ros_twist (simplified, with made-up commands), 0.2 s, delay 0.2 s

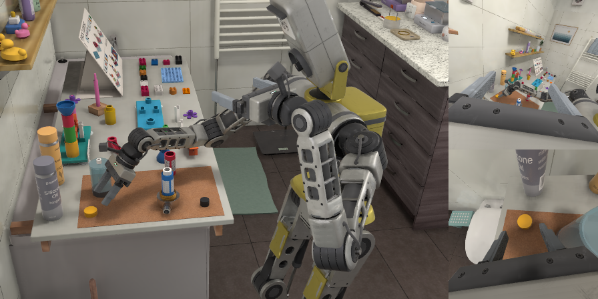R 624 -253 62, 64 7 -76, 10 -100 -1, 66. L 365 145 543, 31 -95 -7, -95 -31 0, 110. Base. Camera 809 1097 1015, -34 -79 -51, -92 39 2

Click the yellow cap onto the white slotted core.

right_twist: {linear: {x: 0.001, y: 0.000, z: -0.002}, angular: {x: 0.00, y: 0.01, z: -0.01}}
right_gripper: {position: 0.066}
left_twist: {linear: {x: 0.000, y: 0.000, z: 0.000}, angular: {x: 0.00, y: 0.00, z: 0.00}}
left_gripper: {position: 0.110}
cmd_vel: {linear: {x: 0.000, y: 0.000}, angular: {z: 0.00}}
